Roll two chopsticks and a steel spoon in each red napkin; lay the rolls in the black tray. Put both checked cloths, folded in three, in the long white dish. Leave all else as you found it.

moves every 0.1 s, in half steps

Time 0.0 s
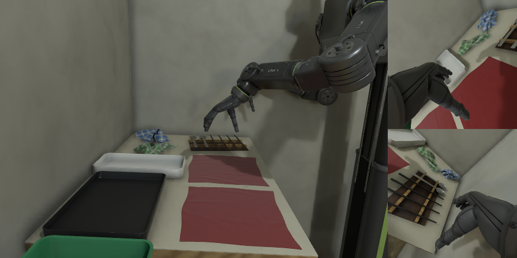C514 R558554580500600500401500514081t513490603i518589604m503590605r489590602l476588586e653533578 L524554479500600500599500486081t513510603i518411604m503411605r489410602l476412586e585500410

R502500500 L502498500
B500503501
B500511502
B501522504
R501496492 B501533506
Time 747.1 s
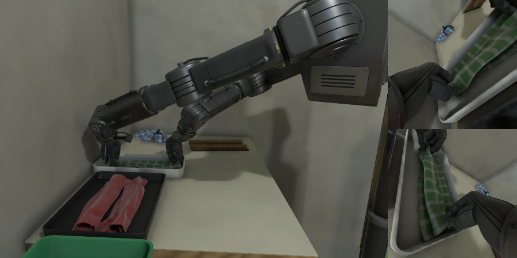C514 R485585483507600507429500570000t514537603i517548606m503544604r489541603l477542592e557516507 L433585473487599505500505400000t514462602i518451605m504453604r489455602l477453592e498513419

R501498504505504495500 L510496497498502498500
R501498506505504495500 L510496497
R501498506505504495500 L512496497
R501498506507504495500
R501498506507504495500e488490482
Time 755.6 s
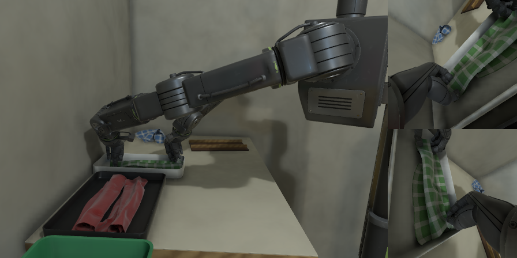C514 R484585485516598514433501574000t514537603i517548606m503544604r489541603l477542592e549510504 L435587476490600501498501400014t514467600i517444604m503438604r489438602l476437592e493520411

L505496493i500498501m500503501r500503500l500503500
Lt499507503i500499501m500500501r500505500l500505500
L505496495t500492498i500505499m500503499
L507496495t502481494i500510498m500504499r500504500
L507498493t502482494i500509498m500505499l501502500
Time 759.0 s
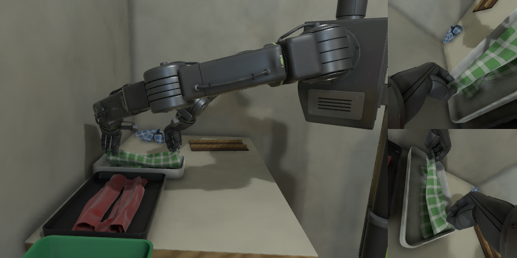C514 R484573478506599509428498570000t514537603i517548606m503544604r489541603l477542592e549502509 L434577474484599505509506401000t513461601i517450605m504450604r489454602l476452592e489513395

R505456493495494507500 L501458506507490509500
R503454492495494507500 L501456506507488511500
R503452492495494507500 L501456504507488511500
R505452495495496507500 L501456504507488511500
R505450495497496508500e504470515 L501454504505490511500
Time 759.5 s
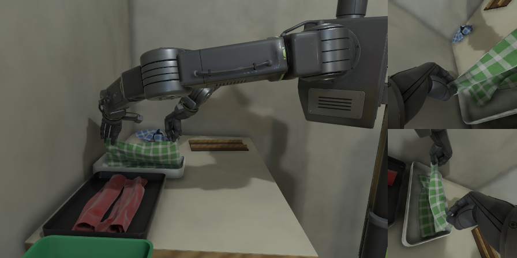C514 R484564476500600506425497567000t514537603i517548606m503544604r489541603l477542592e551497513 L433568475476597508517512402000t513461601i517450605m504450604r489454602l476452592e487506390

R504452497497496506500 L501454504505490511500
R504452497497496506500e503458504 L501454504505492509500
R505454495e504460502 L502454502503494506500e497476496
R505452495e502458498 L502452502501496504500
R503452494e502460496 L502452500
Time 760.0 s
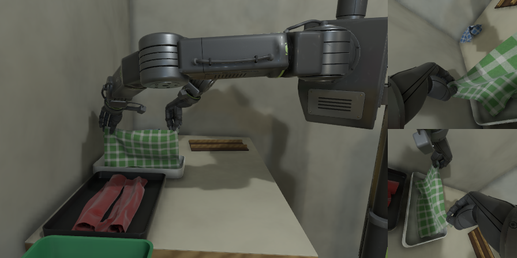C514 R484553475496600503424495565000t514537603i517548606m503544604r489541603l477542592e552488514 L432558476469595509522516404000t513461601i517450605m504450604r489454602l476452592e487499388

R503454494e502466496 L504454500500498502500
R503454492500498500500e502472496 L504454500
R503452492e503470494 L504452499
R503454490e503466492 L502452496
R503454490e503464490 L503452494
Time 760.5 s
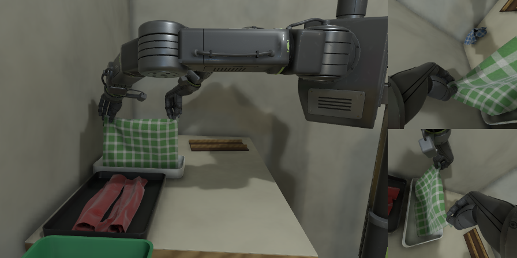C514 R484543473496600503423495564000t514537603i517548606m503544604r489541603l477542592e552481513 L432548476469595509523516404000t513461601i517450605m504450604r489454602l476452592e487495386

R503454490e503464488 L503452494m500503499
R503456490e503466488 L505456495
R503456490e503468488 L505458495
R503460490e503472488 L503462492
R503466492e503478490 L503466492
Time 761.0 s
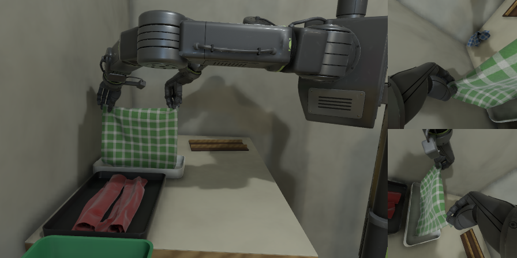C514 R484534471496600503423495564000t514537603i517548606m503544604r489541603l477542592e553473511 L432539474469595509523517404000t513461601i517450605m504450604r489454602l476452592e487491384

R503470492e503482492 L503470494l500501500
R505476495e503484494 L504474497
R504480497e503486494 L504480497
R504488499 L504486499
hold
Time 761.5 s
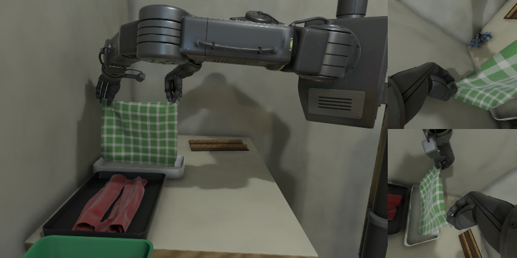C514 R484530470496600503423495564000t514537603i517548606m503544604r489541603l477542592e554469509 L432534473469595509523516404000t513461601i517450605m504450604r489454602l476453592e487489383

hold
hold
hold
hold
hold
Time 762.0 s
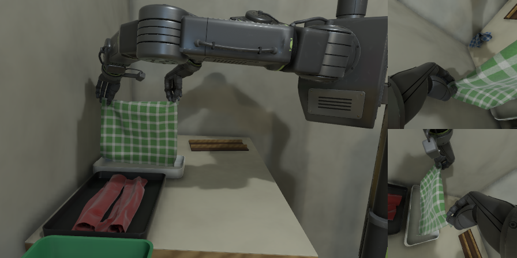C514 R484529470496600504423495564000t514537603i517548606m503544604r489541603l477542592e554469509 L432534473469595509523516404000t513461601i517450605m504450604r489454602l476453592e487489383

L502500500
hold
hold
L504498500
hold
